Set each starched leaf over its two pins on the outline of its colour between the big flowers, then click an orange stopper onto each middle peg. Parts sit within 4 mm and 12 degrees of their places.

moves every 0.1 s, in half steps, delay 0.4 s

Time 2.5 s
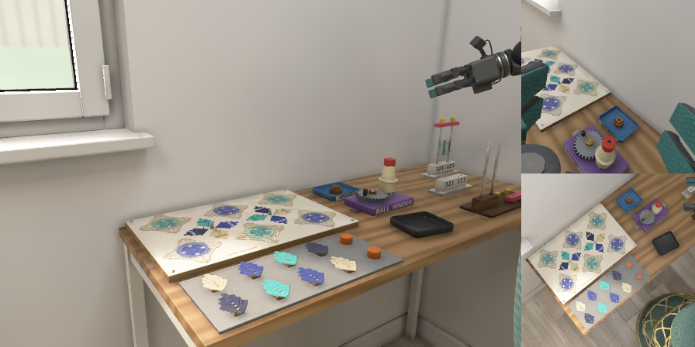C516 R612516507409534524530512595112e636413410

hold
B498500504
B493500514
B486500529
R498498496 B480499543
R496498497 B474499555
B470498563
B466498570
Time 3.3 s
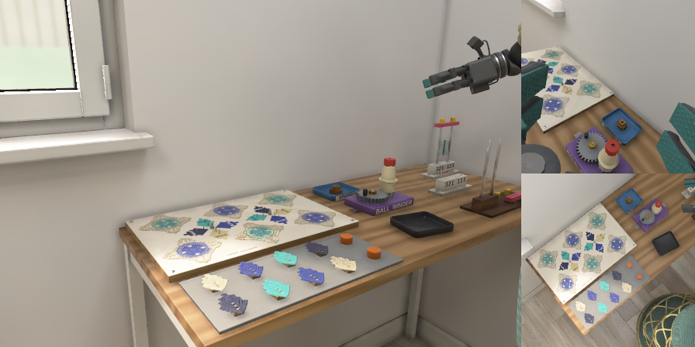C516 R608516505409534522527512596112e636413409

B465498571
B465498572
R500500500 B465498571
B468498565
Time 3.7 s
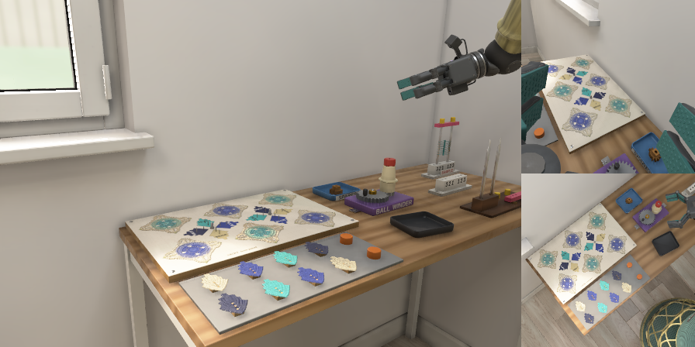C516 R586516487406534505510512599112e631413399

B472498556
B478499544
B485499531
R502500504 B491499518
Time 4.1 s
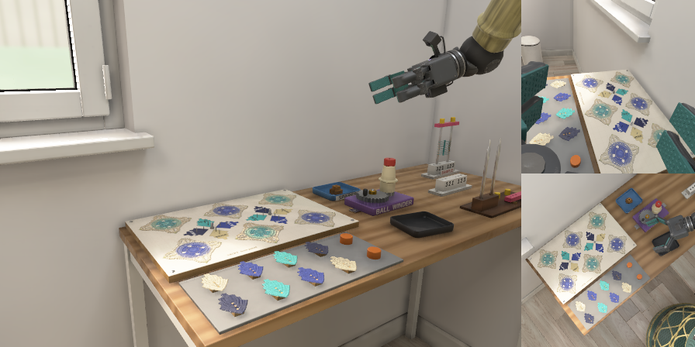C516 R565516461407534485489512599112e628413385

hold
R502500502
hold
hold
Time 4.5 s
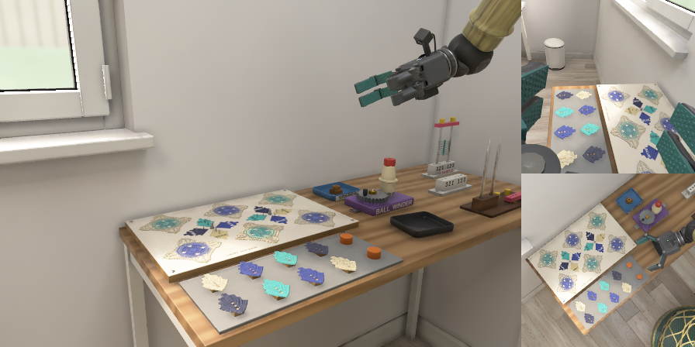C516 R556516445410534474477512597112e627413375

hold
hold
R498500500498500500500
R496500499496502500500
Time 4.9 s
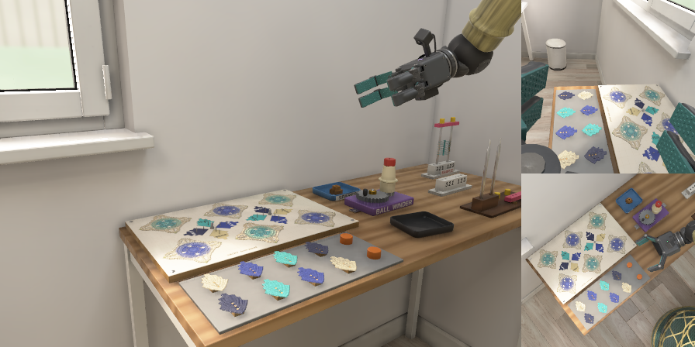C516 R557516445410534474477512597112e628413374

R492502499492504501500
R490502499490504501500
R486502500486506500500
R484502498482508500500
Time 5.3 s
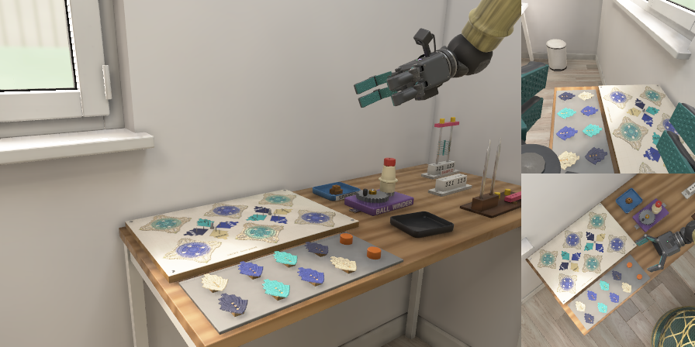C516 R556516445410534474477513596112e628413375

R479502497478508503500
R477504497474508503500
R476506501472510501500
R474506499468512502500e492504519
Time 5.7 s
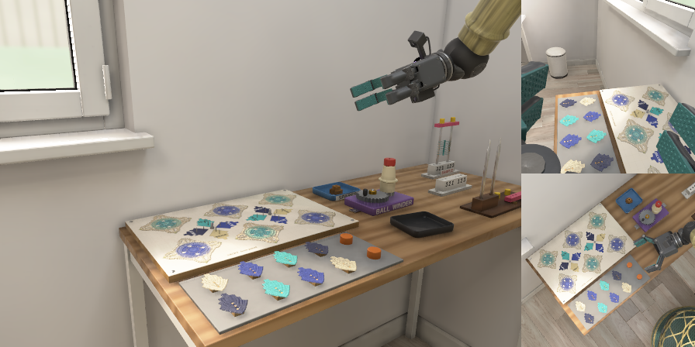C516 R554517445409532474480520596112e627413376

R471504496466514502500e493506521
R467506496462514503500e493504527
R468506498458514503500e494504531
R468506500454514504500e494506533
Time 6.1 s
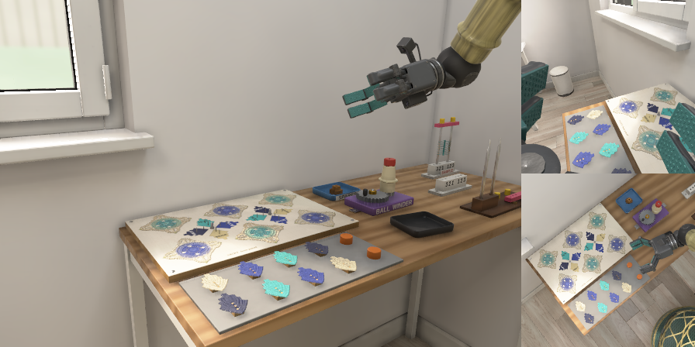C516 R548518444406525475487540591112e627414381

R468506498450514504500e494508535
R466508498448514504500e495508537
R466508498446514505500e495508539
R466508500442514503500e493508539
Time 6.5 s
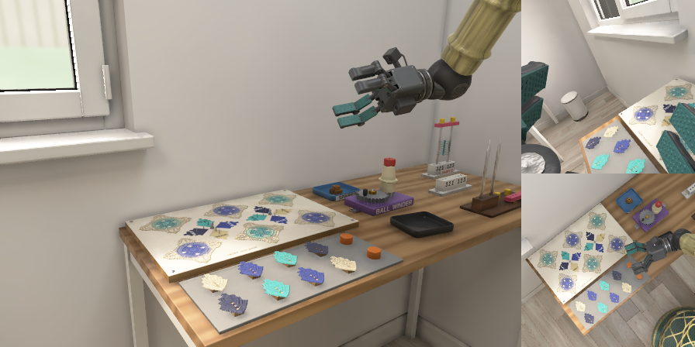C516 R541519444403516479494565575112e625415386

R466510500438514504500e493510541
R466510502434516506500e493512543
R468512502432516506500e493514543
R470512502430514507500e495514545
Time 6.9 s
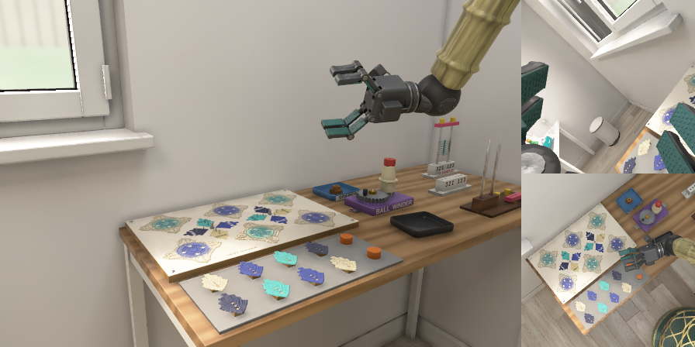C516 R534521444401505485498590544112e624416395

R472514503429514509500e495516545
R472516505427514509500e493518545
R474516505425514511500e496518547
R478516503423514512500e496518547
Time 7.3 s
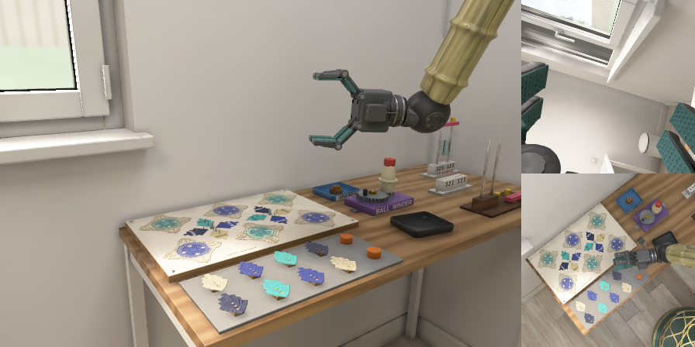C516 R527523444400497495497600501112e623419404

R480520504421514514500e496520547
R482522504421514514500e496520547
R484524504419514516500e498522547
R488524503418516518500e500522546
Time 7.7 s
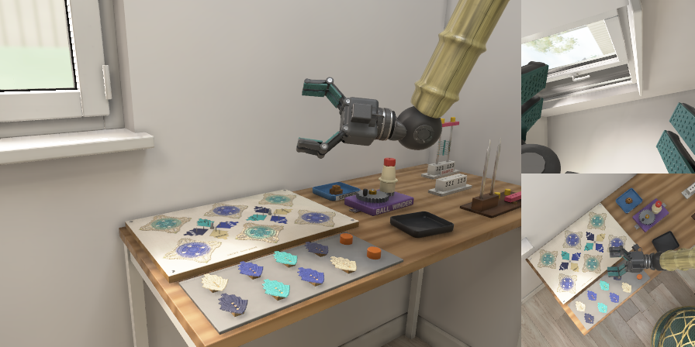C516 R520527445401489511485580442112e622423414

R490528503418516520500e500524548
R492528503418516520500e500524546
R494530503418516522500e502524546
R498528502420518524500e503526544
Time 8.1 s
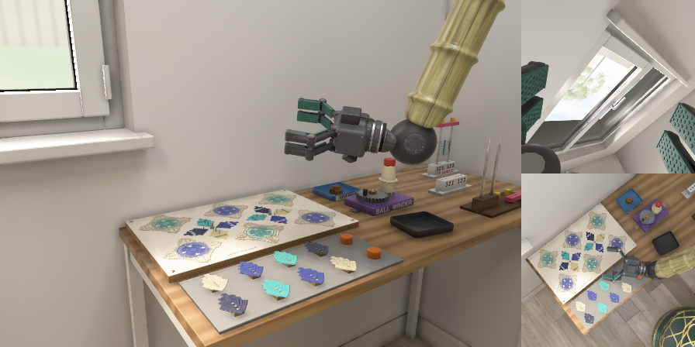C516 R517532446405490528470530409112e621427425

R500530502423520526500e503528544
R502530502423522526500e503526544
R504530501425522527500e505526542
R506528501427524529500e505526540
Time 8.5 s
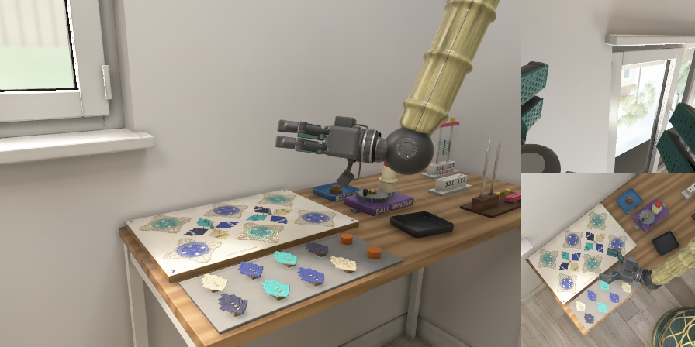C516 R515537447410496543460474412112e621433435

R506530501429526529500e505528540
R506528503431528529500e507528539
R506528503435530528500e506528535
R508524503437530530500e508526533
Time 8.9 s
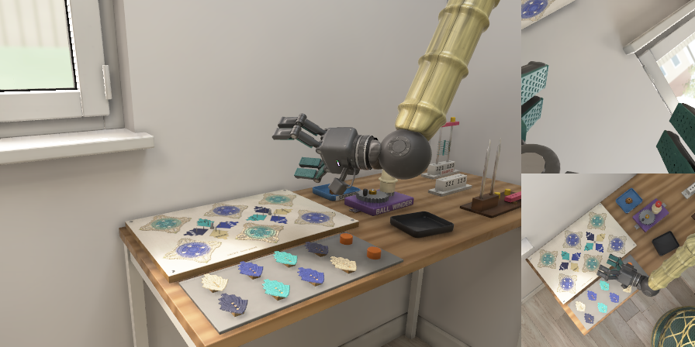C516 R516545448419509558460419457112e622439445

R510524501441532529500e506526533
R510524501443532529500e506526533
R510524501445532529500e508526531
R510522501449534526500e510524529
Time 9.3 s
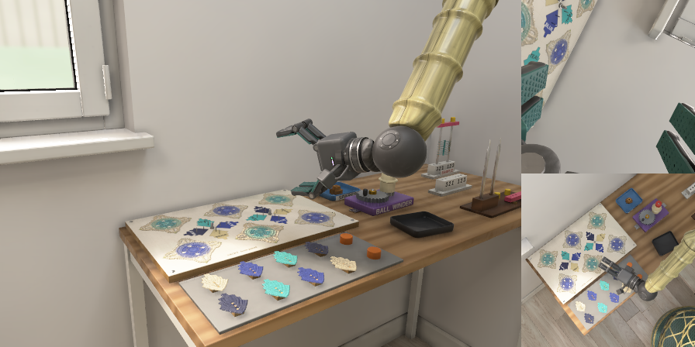C516 R517551448429524566478403511112e623445453

R512520499451534524500e509524525
R511520495455534524500e507522525
R511518493457532524500e509522525
R511516495458532521500e511522523
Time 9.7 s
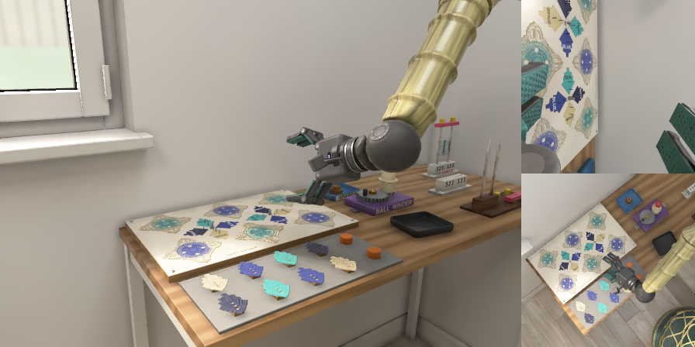C516 R520556449439538569507416553112e624451461

R511516495462532519500e509522521
R511514491466532518500e506520519
R511512491468530518500e506520519
R509510491470528516500e508518517
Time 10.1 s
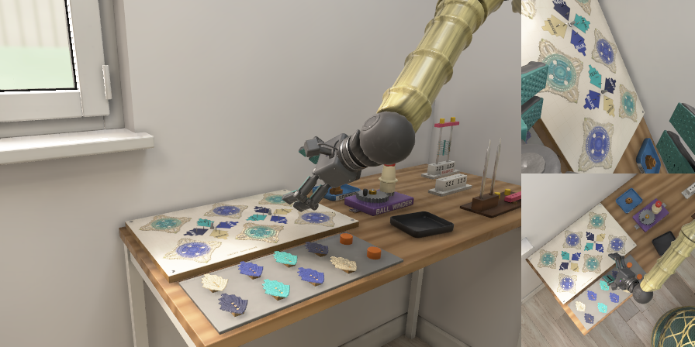C516 R522560448447550568533438571112e626456466

R509510493471526514500e506518513
R509508491475524511500
R507506491479522511500
R507506493481520508500
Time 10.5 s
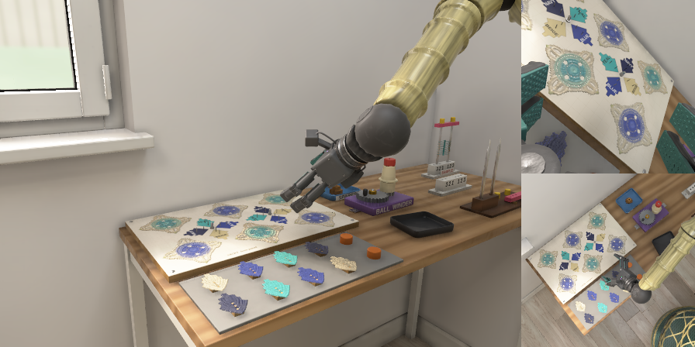C516 R525564446456562564561468573112e628460471

R505506493483520508500
R505504493485516508500
R505502493489512505500
R505502495490510503500
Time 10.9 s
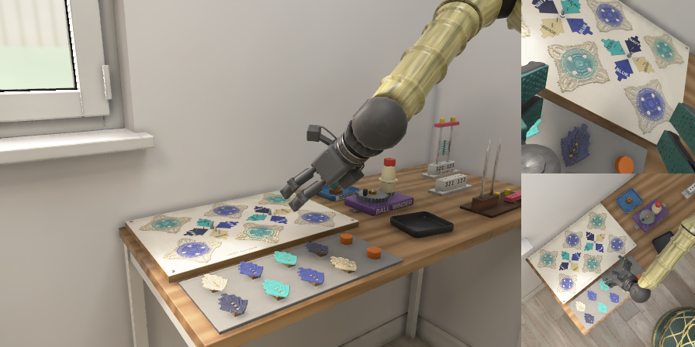C516 R527565444461570560575487564112e630464474

R501502496492508503500
R502502498496506502500
R502500498498504500500
R500500498
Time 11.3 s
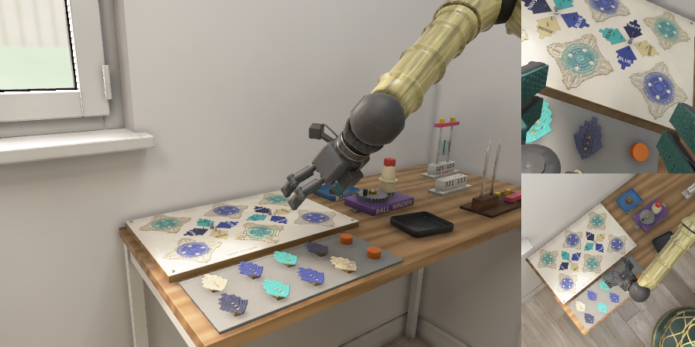C516 R528566443464574557583497556112e631466476

hold
hold
hold
hold
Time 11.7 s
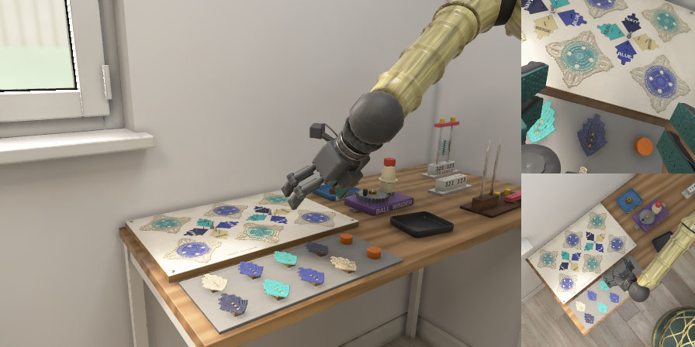C516 R528567443466576556585500553112e631467477

R500514500500498500460
R502530500500498500460
R502542500500500500460
R500542498500500500460
R500536498500500500482
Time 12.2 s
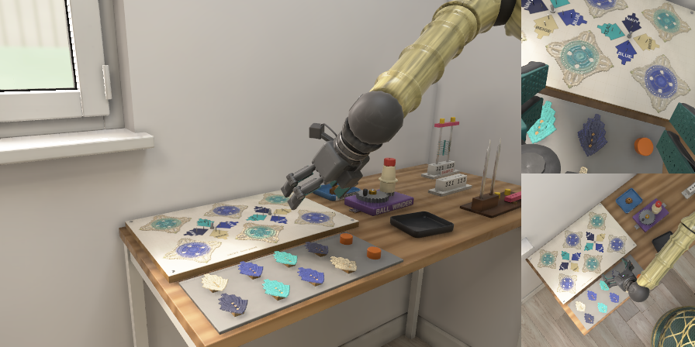C516 R528567443465576556585500553112e631467477

R500526498
R500514500
R500506500
hold
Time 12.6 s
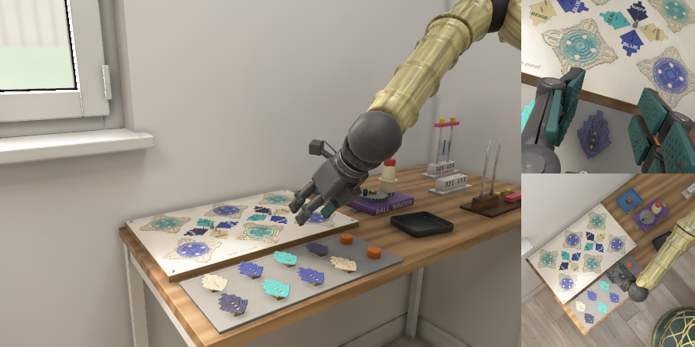C516 R528576443465576556585500553054e628471478

hold
hold
R502516498500500500494
R504534498
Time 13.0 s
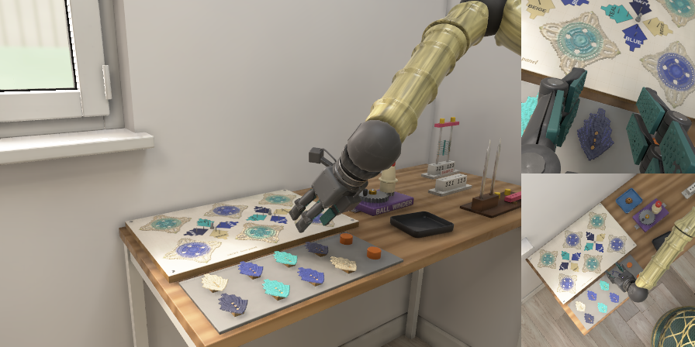C516 R528579443465576556585500553054e626473478

R504540498
R502532498
R502524498
R502516500
R500510500
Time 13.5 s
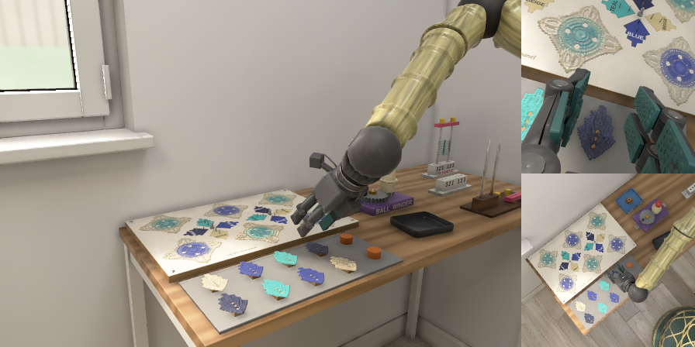C516 R529581442465576556585500553048e624475478

hold
hold
R500500498500500502483
hold
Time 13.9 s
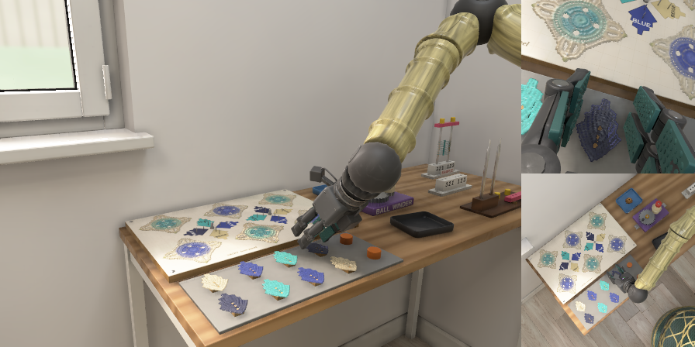C516 R529588442465576556585500553048e621478479

R500500500
hold
hold
hold
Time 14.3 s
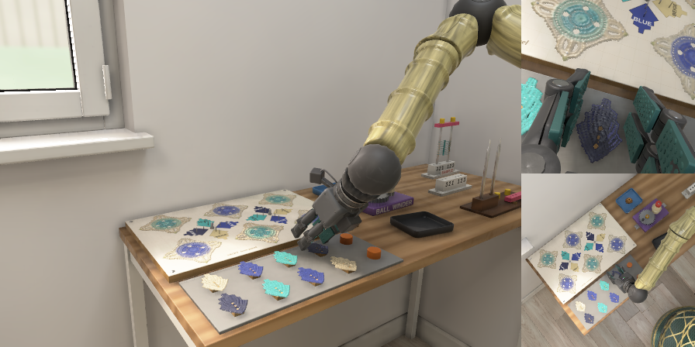C516 R529589442465575556585500553047e621478479

R493478511
R485460528
R472454554
R461460575
R453470590
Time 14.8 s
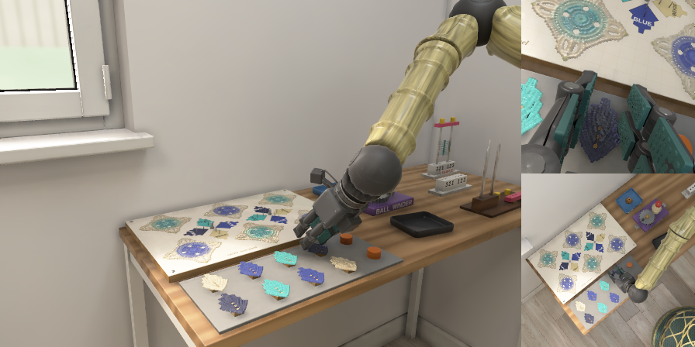C516 R529589442465575556585501553035e621478479

R453476594
R450484597
R450490597
R450498597
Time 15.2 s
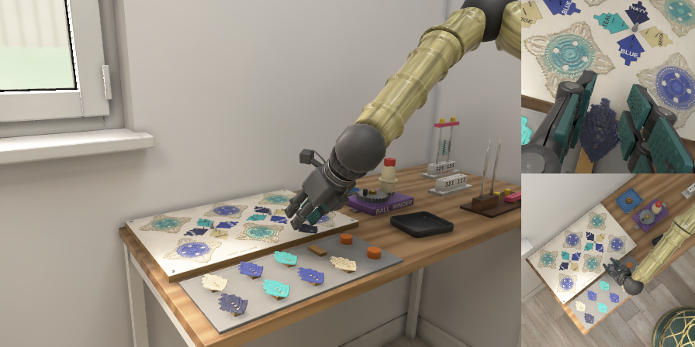C516 R523580453465575555585501553035e628475481

R450502597
R454510586
R463516573
R474520552
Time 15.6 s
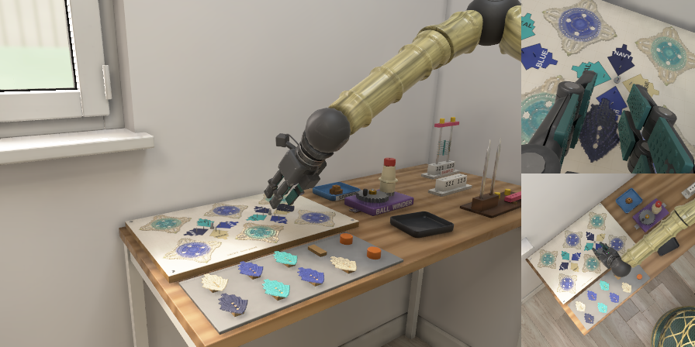C516 R514577472465576555585501553035e631478483

R484522532
R492518513
R496512502
hold
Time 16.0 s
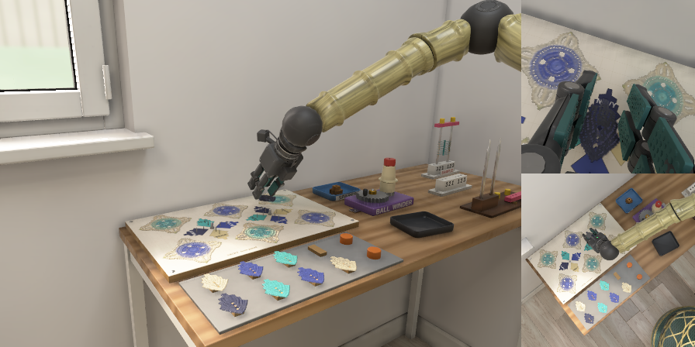C516 R504578492465576555585501553035e629483485

hold
hold
hold
hold
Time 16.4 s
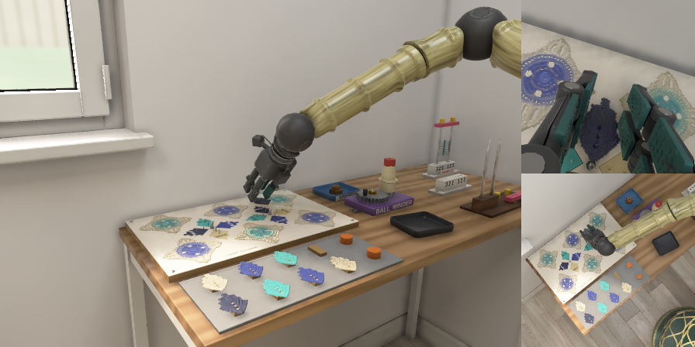C516 R501582498465575556585501553035e627486485

R502498498
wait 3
R500506500500502500500
R502510502
R502512502500502500500
R502510502500502500500
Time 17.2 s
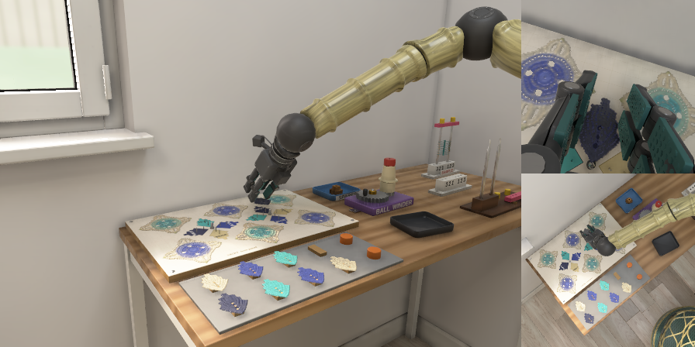C516 R501582498465575556585501553035e627485486

R500510500
R500510500
R500510500
R500510500
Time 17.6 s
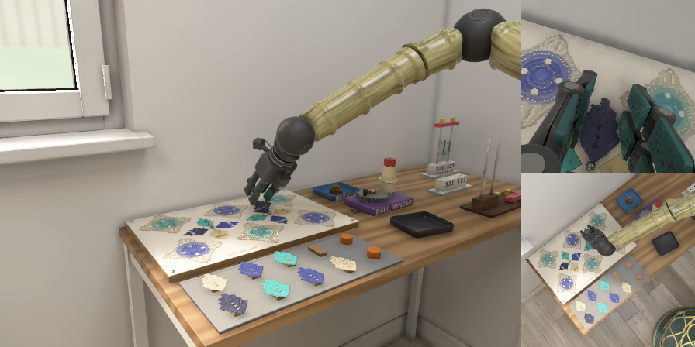C516 R501584498465575556586501552035e627486486

R500510498
R500508498
hold
hold
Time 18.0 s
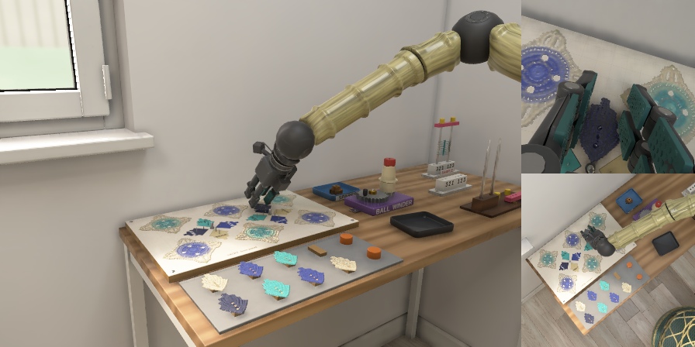C516 R501587499466575556586501552035e626487486

hold
R500500500500500500512
hold
hold
hold
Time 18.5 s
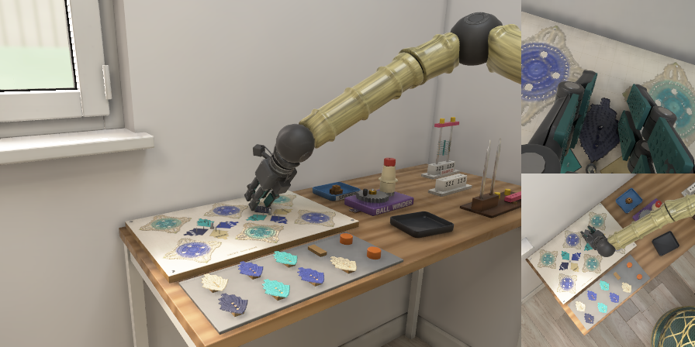C516 R501588498466575556586501552035e625488486

R503488492
R509472479
R521462457
R534466435
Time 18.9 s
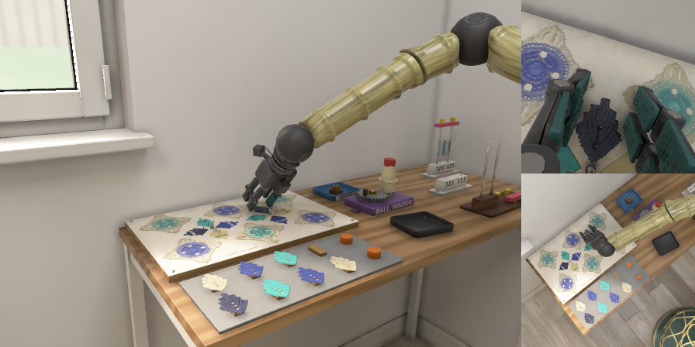C516 R501588499466575556586501552047e625488486

R543474420
R547482411500500498500
R549488409
R549492407
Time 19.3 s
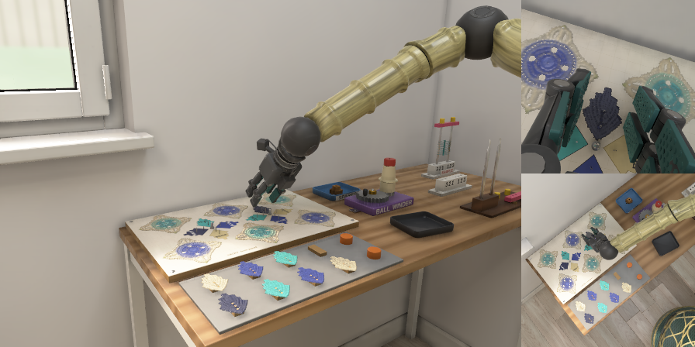C516 R505582492465575556586501552047e628485485

R549496407500498498500
R547498408
R547500408498500498500
R549504405
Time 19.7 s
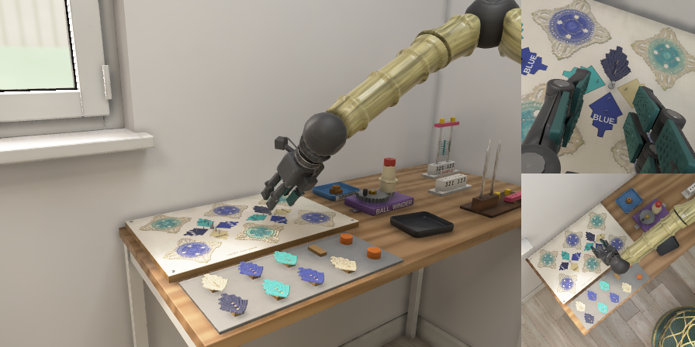C516 R515579473465575556585501552047e631479484

R549508409
R549510409
R545510412500498498500
R539512423
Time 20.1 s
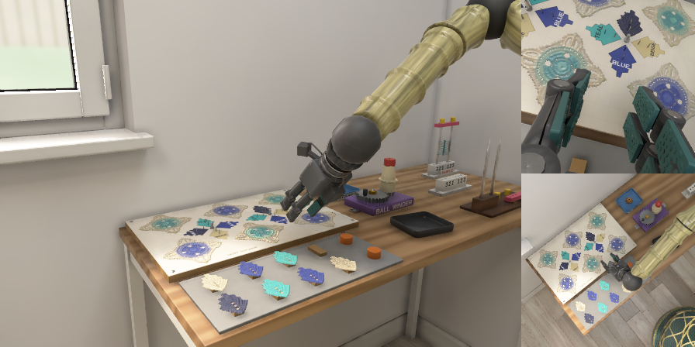C516 R525578453465576555585501553047e630474481

R533516440
R523516457
R513514474
R506510485
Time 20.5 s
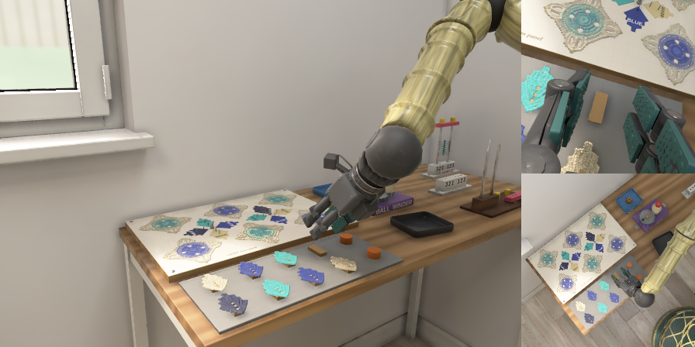C516 R534580436465576555585500553047e625471477

R501506496
hold
R500500500
hold
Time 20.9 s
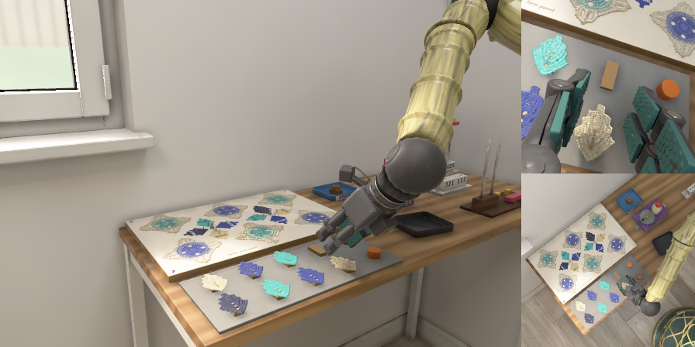C516 R540583426465576555585500553047e619471473

hold
R500510500498502500500
R500522498
R498522498
R498516500
